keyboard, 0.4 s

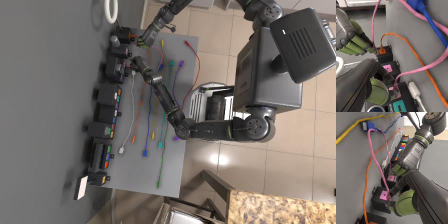R -159 1053 539, -79 60 6, -10 -5 -99, 0, tips 14 36 125, 16 58 127, 6 44 67, -10 41 59, -21 41 54. L -203 1084 419, -82 57 8, -9 1 -100, 0, tips 14 -35 124, 16 -57 126, 7 -44 66, -10 -42 59, -22 -40 54. Base. Camera 1131, 0 99 14, 100 -1 0

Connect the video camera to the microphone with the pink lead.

R> x1 L> a9 r1 w1 index 0 1 0 middle 0 -1 -2 ring 0 -1 -1 little -1 -1 -1
